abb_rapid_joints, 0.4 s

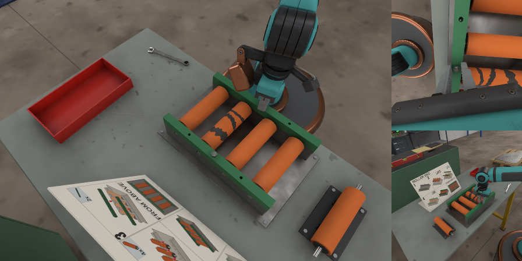R joints -36 -15 115 0 81 96, 414 256 103, 0 0 -100, 86 50 0, 20. Camera 784 497 650, -27 -43 -86, -83 55 -2
MoveAbsJ [-36.0,-15.5,114.7,-0.2,80.5,95.8], vmax, fine, tool0;
g_MoveTo 19.8;

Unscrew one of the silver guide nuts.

MoveAbsJ [-36.0,-15.4,114.6,-0.2,80.7,134.3], vmax, fine, tool0;
